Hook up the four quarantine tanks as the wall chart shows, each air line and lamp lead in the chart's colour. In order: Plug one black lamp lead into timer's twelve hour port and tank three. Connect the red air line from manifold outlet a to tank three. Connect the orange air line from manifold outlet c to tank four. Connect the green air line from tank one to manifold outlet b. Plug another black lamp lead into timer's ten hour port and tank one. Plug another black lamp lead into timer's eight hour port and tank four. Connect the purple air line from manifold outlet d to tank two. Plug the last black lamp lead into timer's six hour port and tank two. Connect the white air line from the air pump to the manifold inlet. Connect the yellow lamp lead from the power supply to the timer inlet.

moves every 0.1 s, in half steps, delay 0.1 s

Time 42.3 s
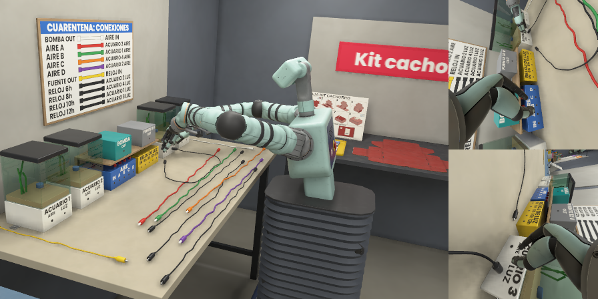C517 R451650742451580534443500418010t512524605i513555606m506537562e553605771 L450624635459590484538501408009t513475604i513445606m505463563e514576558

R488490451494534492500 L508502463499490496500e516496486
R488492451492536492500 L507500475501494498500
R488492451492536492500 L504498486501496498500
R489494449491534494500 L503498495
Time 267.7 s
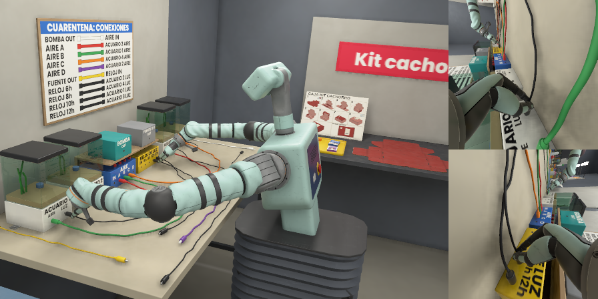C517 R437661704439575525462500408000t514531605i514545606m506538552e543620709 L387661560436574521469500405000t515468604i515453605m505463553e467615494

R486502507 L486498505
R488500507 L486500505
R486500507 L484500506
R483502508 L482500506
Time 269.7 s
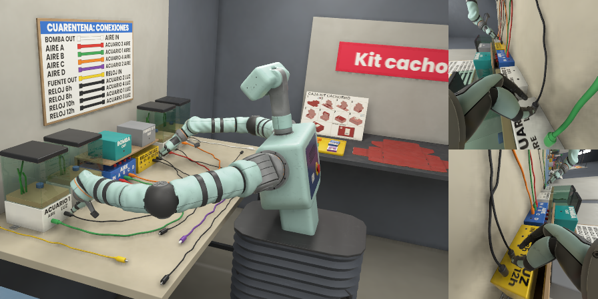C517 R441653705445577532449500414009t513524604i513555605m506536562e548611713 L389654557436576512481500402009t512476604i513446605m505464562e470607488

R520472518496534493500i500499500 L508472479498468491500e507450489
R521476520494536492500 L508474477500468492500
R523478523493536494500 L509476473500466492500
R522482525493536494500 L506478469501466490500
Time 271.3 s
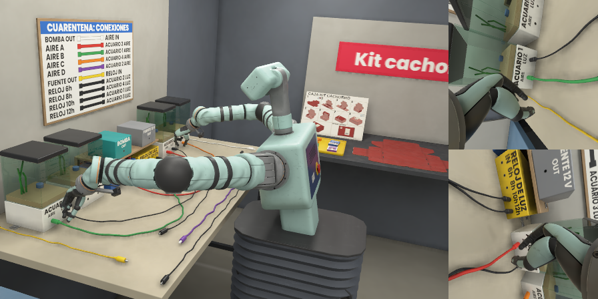C517 R460648731502591542400499506009t513524604i513554605m506536562e556597715 L392648528472591469573500432009t512476604i513446605m505464562e477588481

R517508521494526500500 L502508478503478497500
R514504518496522501500 L501506482502480499500
R511504513498518499500 L502504484502484499500
R508502508498514499500 L503502488502488499500
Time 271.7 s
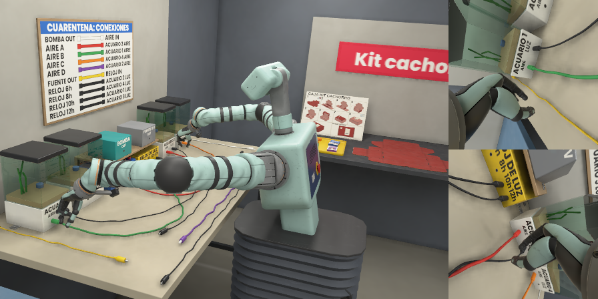C517 R463650735509592538403500523009t513524604i513554605m506536562e556598715 L392650524479592468583500444009t512476604i513446605m505464562e477589481

R507500506498508501500 L502500492502492499500
R505500503498504501500 L503500497
R503498503500502500500 L502498499500498500500
hold
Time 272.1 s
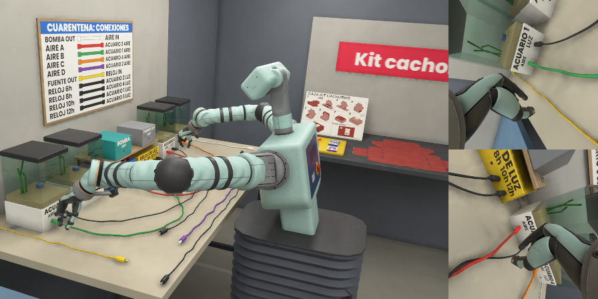C517 R464651736510593536404500527009t513524604i513554605m506536562e556598715 L392650523481593468585500448009t512476604i513446605m505464562e477589481

hold
hold
B496496500
B488489500
B480481500
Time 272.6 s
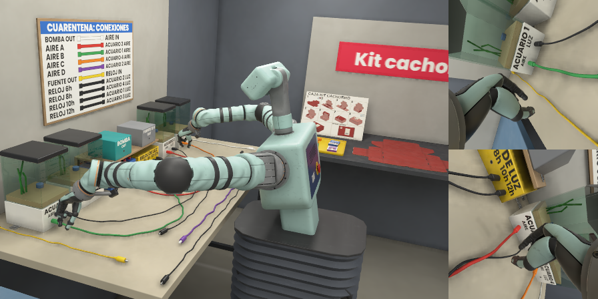C517 R465651736511593536404500527009t513524604i513554605m506536562e559598717 L393651523481593468585499448009t512476604i513446605m505464562e480589482

B473474500
B466468500
B461463500
B457460500
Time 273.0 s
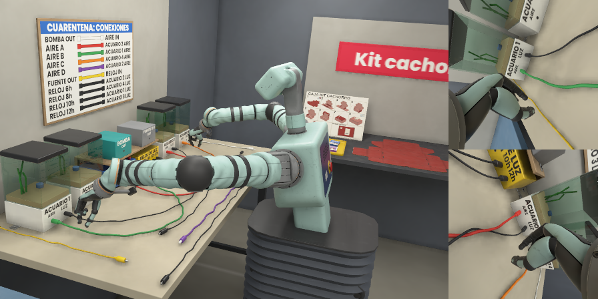C517 R482651744510593536404500527009t513524604i513554605m506536562e577598725 L410650531481593468585500448009t512476604i513446605m505464562e498589490

B454457500
B453456500
L504496501 B453456500
B456458500
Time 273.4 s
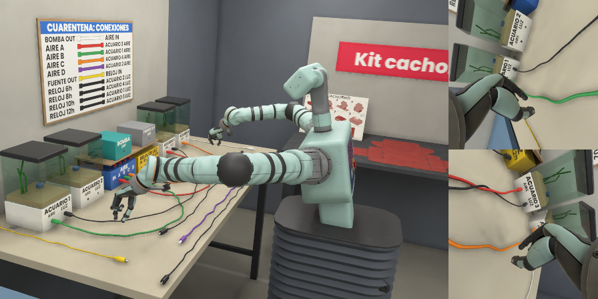C517 R508651755510593536404500527009t513524604i513554605m506536562e603598736 L436650542481593468585500448009t512476604i513446605m505464562e524589501

R501498498 B460462500
B464467500
B470472500
B478479500
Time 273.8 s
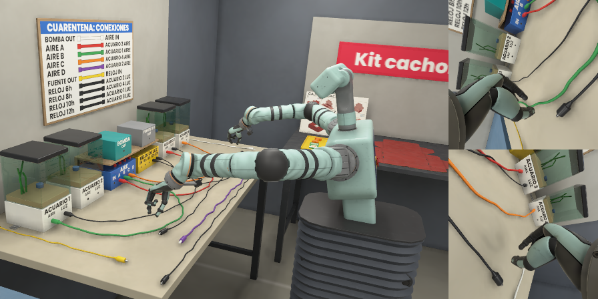C517 R530651765510593536404500527009t513524604i513554605m506536562e622598745 L458650552481593468585500448009t512476604i513446605m505464562e544589510

B486487500
B494494500
hold
hold
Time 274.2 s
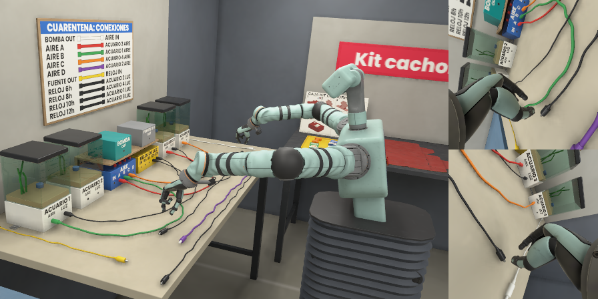C517 R536651768510593536404500527009t513524604i513554605m506536562e627598747 L464650554480593468585500448009t512476604i513446605m505464562e549589513

hold
hold
hold
hold
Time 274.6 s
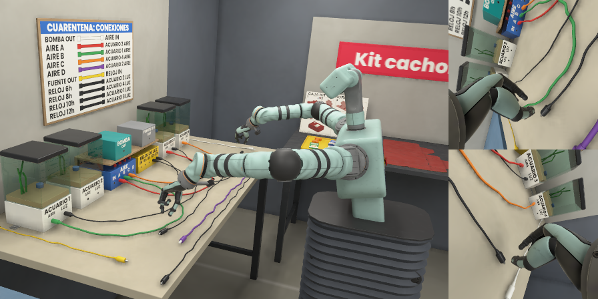C517 R536651767510593536404500527009t513524604i513554605m506536562e627598747 L464650554481593468585500448009t512476604i513446605m505464562e549589512

hold
hold
hold
hold
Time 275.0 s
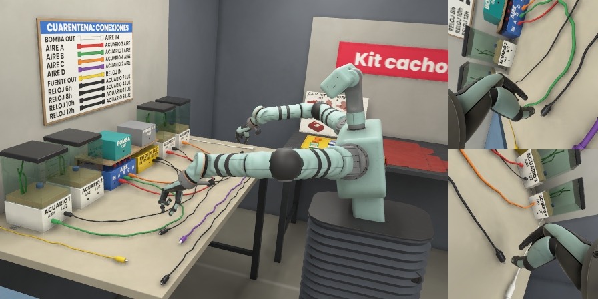C517 R535651767510593536404500527009t513524604i513554605m506536562e627598747 L464651554481593468585500448009t512476604i513446605m505464562e549589512

hold
hold
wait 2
R502500499502500499500 L502500499498502501500
R501504496507500498500 L504504499495502505500
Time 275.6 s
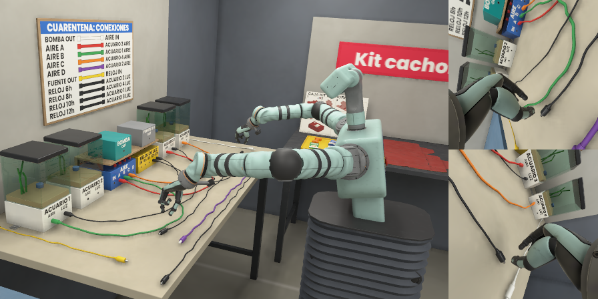C517 R536651767510593536404500527009t513524604i513554605m506536562e627598747 L464650554480593468585500448009t512476604i513446605m505464562e549589512

R501510496513500497500 L504510499490504508500
R499516496518500496500 L505516497485506510500
R500520494520500495500 L507520498482508512500
R500520494520500495500 L506520500482508512500
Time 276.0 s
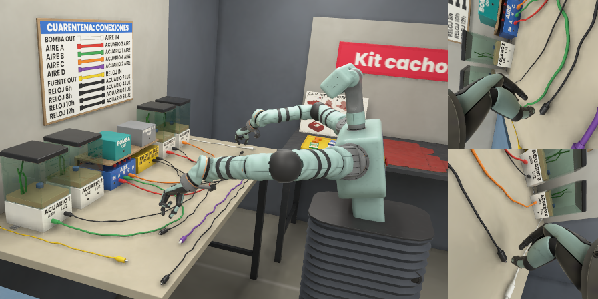C517 R535654767513588546404500527009t513524604i513554605m506536562e625601746 L464654553473588460583500444009t512476604i513446605m505464562e549591512

R501518496518500494500 L504518499485508510500
R501516496518502494500 L504514499487506511500
R501516496518500494500 L507514498487506511500
R501514496516500496500 L504514499487506509500
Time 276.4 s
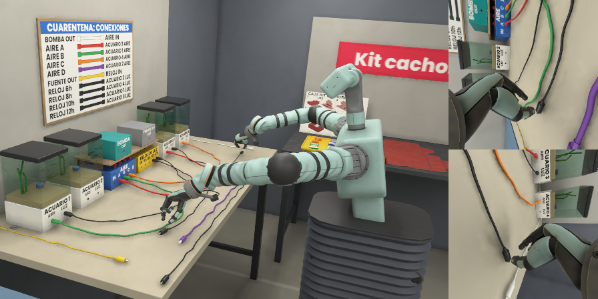C517 R535658766517580558404500528009t513524604i513554605m506536562e621604745 L465658553464580452580500440009t512476604i513446605m505464562e548593512

R501512496513500497500 L504512501490504508500
R501510496511500497500 L504512501492504508500
R501514498507500498500 L502514499
R502518499 L503518497498502501500
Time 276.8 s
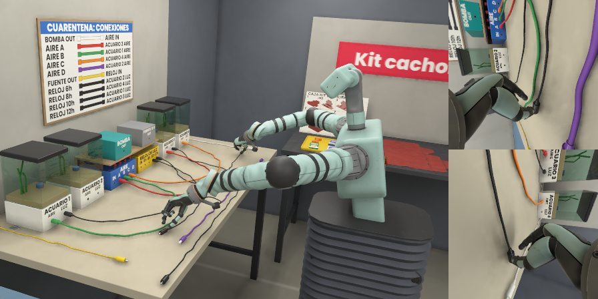C517 R535662766519574565404500528009t513524604i513554605m506536562e619607744 L465661553458574448578500437009t512476604i513446605m505464562e547596512

R502516499502500501500 L502516499
R502512499t500503500i500498500 L502512499t500498500i500502500
R502508501t500503499 L502506499t501498500
R502502501t501507498i501494498m500500498 L502502501t501494499i501506499m500500498
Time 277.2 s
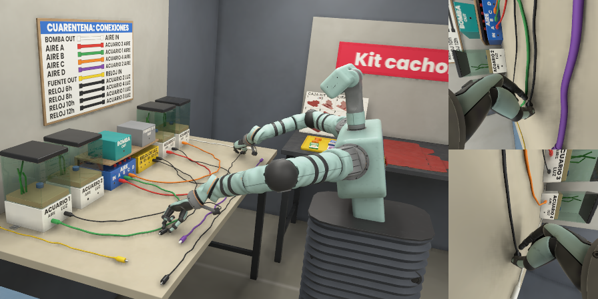C517 R535665766519573566404500528007t513525604i513553605m506536562e619609744 L465665553457573447577500437008t512475604i513447605m505464562e547598513

R502500499t501501500i500499500m500500501 L502500501t501500500i500501500m500499500
Rt500503500i500496499m499500500 Lt501497499i501504499
Rt501506499i501494499m500500498 Lt501495499i501506498m500500498
Ri501493498 Lt501494499i501507498
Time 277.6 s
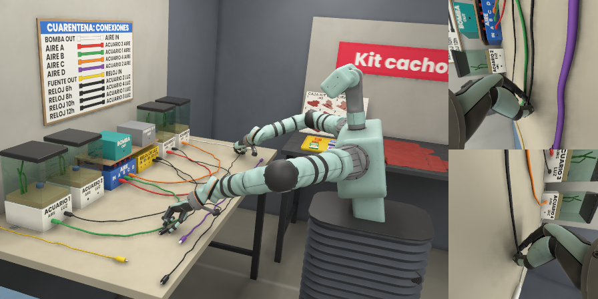C517 R535666766519573566404500528002t512529604i513550605m505536562e619609744 L465666553457573447577500437004t513472604i513449605m505463562e547598513

Rt501506498i501493498m500500497 Lt501494499i501506498
Rm500500497 Li501505499m500500497
Lt501495498
Rt501504499m500500497 Lt501495498i501506498m500500497
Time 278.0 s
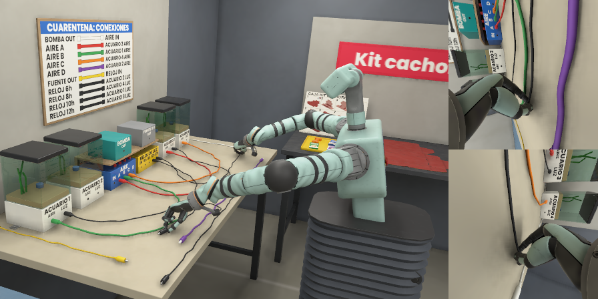C517 R535666766519573566404500528000t513532603i514548604m505536558e619609744 L465666553457573447577500437000t513469603i514453604m505463558e547598513

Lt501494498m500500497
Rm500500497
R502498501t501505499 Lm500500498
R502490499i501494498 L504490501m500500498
